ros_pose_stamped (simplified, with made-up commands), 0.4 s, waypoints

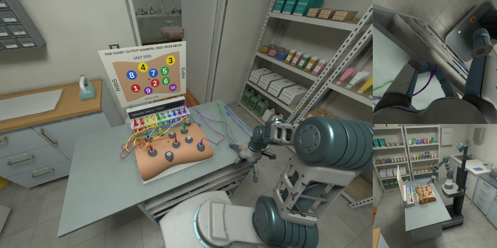R 251 -298 885, 10 0 -99, 0 100 0, 7, tips 0 -12 157, 111 0 148, 0 13 157, -111 0 148. Base. Camera 15 132 1567, 65 -27 -71, -38 -93 0
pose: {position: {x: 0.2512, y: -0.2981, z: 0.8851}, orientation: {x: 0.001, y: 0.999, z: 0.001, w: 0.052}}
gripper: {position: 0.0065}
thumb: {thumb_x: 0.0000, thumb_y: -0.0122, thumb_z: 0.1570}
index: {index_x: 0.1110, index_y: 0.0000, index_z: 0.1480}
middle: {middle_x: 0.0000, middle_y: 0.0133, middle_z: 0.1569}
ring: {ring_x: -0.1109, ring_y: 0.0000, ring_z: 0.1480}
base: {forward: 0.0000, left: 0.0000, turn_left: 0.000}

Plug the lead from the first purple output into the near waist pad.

pose: {position: {x: 0.2600, y: -0.2981, z: 0.8823}, orientation: {x: -0.003, y: 0.999, z: 0.000, w: 0.053}}
gripper: {position: 0.0000}
thumb: {thumb_x: 0.0000, thumb_y: -0.0105, thumb_z: 0.1565}
middle: {middle_x: 0.0000, middle_y: 0.0100, middle_z: 0.1556}
ring: {ring_x: -0.1110, ring_y: 0.0000, ring_z: 0.1479}
base: {forward: 0.0000, left: 0.0000, turn_left: 0.001}
